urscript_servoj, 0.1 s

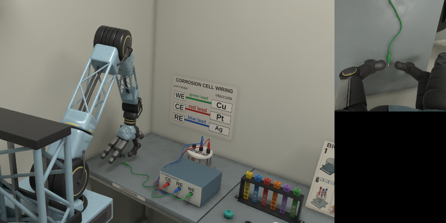R joints -4 36 11 106 -4 45 -146, 661 143 848, -11 3 -99, -94 32 12, 21, tips 0 -23 158, 30 123 159, 0 21 160, -30 125 157. Torso joints 433. Base. Camera -601 -666 1597, 86 40 -31, 44 -90 5
servoj([-0.0622, 0.6249, 0.1898, 1.8477, -0.0751, 0.7820, -2.5400])
rq_move(220)
set_thumb([0.000, -0.023, 0.158])
set_index([0.030, 0.123, 0.159])
set_middle([0.000, 0.021, 0.160])
set_ring([-0.030, 0.125, 0.157])
set_torso([0.433])
set_base([0.000, 0.000, 0.0000])

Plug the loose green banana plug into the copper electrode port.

servoj([-0.0580, 0.6301, 0.1932, 1.8483, -0.0731, 0.7763, -2.5435])
set_index([0.030, 0.125, 0.156])
set_base([0.000, 0.000, -0.0003])
